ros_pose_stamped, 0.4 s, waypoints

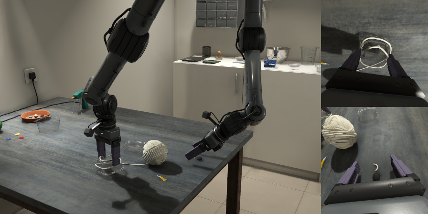R 176 -36 33, 76 12 -64, 16 -99 0, 88. L 397 210 48, 0 0 -100, 97 -23 0, 75. Base. Camera -388 1091 592, 51 -81 -29, -85 -53 -2
right_pose: {position: {x: 0.1763, y: -0.0357, z: 0.0329}, orientation: {x: -0.903, y: -0.071, z: -0.423, w: 0.031}}
right_gripper: {position: 0.0880}
left_pose: {position: {x: 0.3973, y: 0.2098, z: 0.0485}, orientation: {x: 0.783, y: 0.622, z: -0.001, w: 0.000}}
left_gripper: {position: 0.0749}
base: {forward: 0.0000, left: 0.0000, turn_left: 0.000}

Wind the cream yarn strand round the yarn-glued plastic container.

right_pose: {position: {x: 0.1755, y: -0.0353, z: 0.0330}, orientation: {x: -0.903, y: -0.072, z: -0.423, w: 0.031}}
left_pose: {position: {x: 0.4087, y: 0.2164, z: 0.0453}, orientation: {x: 0.459, y: 0.889, z: 0.000, w: 0.002}}
left_gripper: {position: 0.0727}
